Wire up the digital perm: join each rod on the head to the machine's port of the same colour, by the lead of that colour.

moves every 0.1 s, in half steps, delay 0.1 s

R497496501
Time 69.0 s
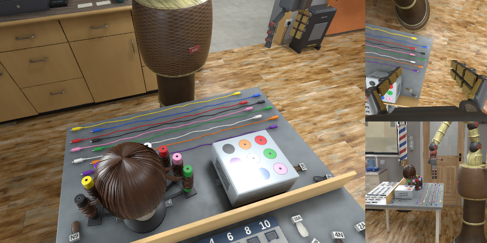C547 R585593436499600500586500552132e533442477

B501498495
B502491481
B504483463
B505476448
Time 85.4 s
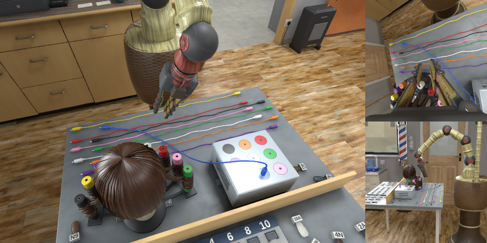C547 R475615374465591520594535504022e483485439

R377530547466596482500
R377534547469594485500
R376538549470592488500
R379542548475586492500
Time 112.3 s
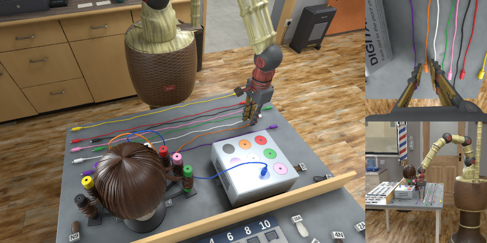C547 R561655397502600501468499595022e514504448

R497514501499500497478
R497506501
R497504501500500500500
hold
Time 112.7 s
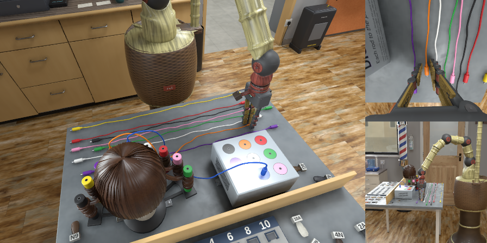C547 R561658397503600501468500595022e515507446

R499498502
hold
hold
hold
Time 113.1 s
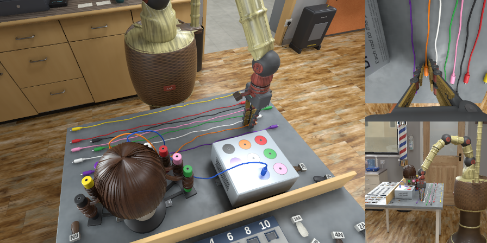C547 R561659397502600501468500595012e515507446

hold
R497486501
R497472501499500502500
R497444497503496510500
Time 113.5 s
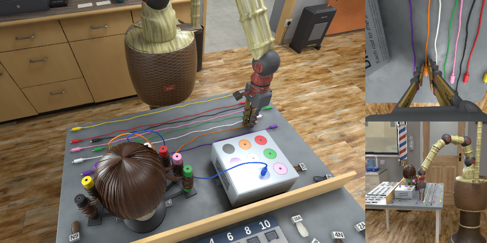C547 R561658397502600501468500595012e515507446

R496420490504488523500
R494400472503480546500
R489394459498474568500
R487400443487472583500
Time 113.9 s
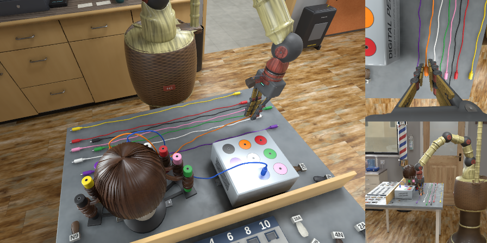C547 R560641393480598502460490591012e517502448

R481414436474472591500
R476430432458474591500
R471442428445474586500
R467456422435474575500
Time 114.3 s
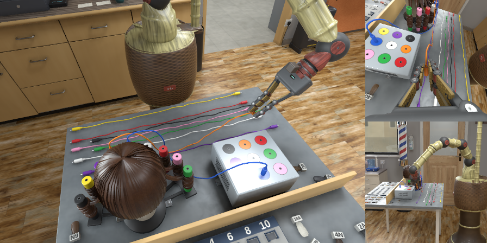C547 R556625379429566477453479586012e535513447

R465470417430474564500
R466490419436476550500
R470510430451480536500
R477522450468488519500
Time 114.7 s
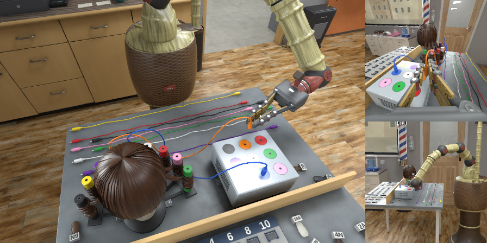C547 R550621362418516446444495583012e545533445

R484526472484494508500
R492518488494496504500
R496510498
hold
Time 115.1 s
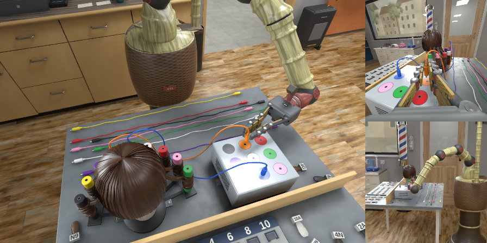C547 R547626356419504441441500581012e546544441

hold
hold
R497502501
R497508503
R497512503
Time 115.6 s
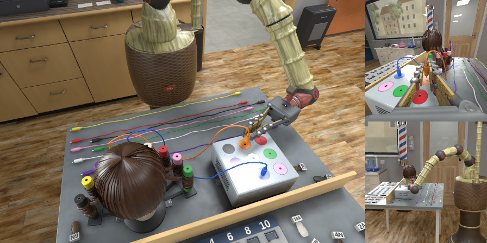C547 R547627356419504441441500581012e546545440

R497514503
R497514503
R497514503
R497514501
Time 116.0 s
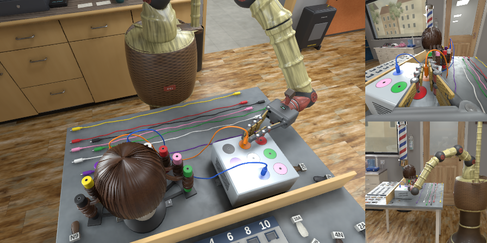C547 R547630357419504441441500581012e547548440

R497518501
R498518499
R498516499
hold
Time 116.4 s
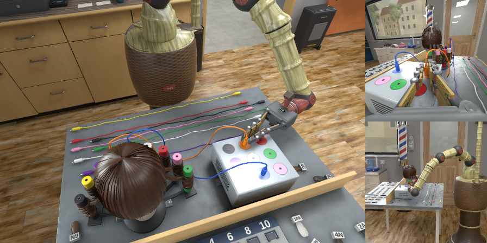C547 R547632357419503441441500581012e547551440

Re491520507
hold
hold
hold
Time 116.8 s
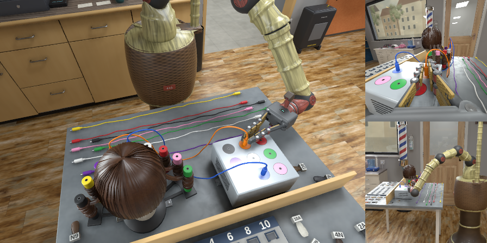C547 R547632357419502441441500581012e547553440

R497506501
R497498501
R497494501
hold
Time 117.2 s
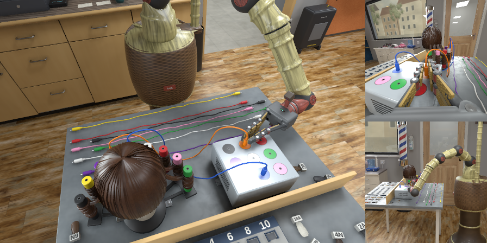C547 R547632357419503441441499581012e547552440

hold
R497494501499498497511
hold
hold
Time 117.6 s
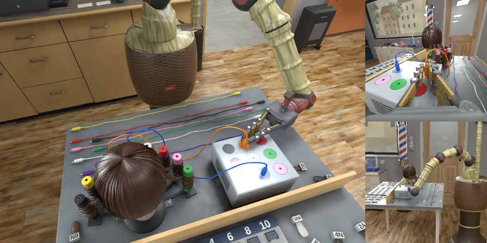C547 R547632357419504441441499581012e546550440

hold
hold
hold
hold
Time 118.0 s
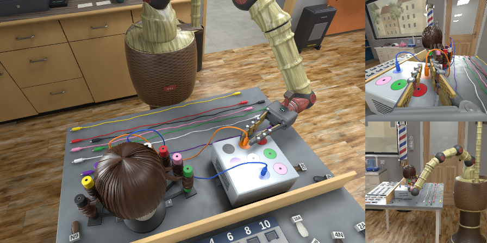C547 R547632356420504441441500580023e546550440

hold
R502496505
R509494510
R518482520503502499500
R523464529508502497500e507480520
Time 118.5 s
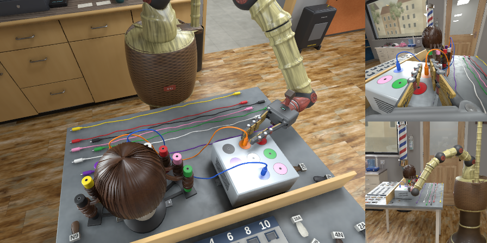C547 R549631358420504441441500580023e547550441

R520442545518504488500
R511426567531506476500
R504426590543508464500
R499446612554512453500
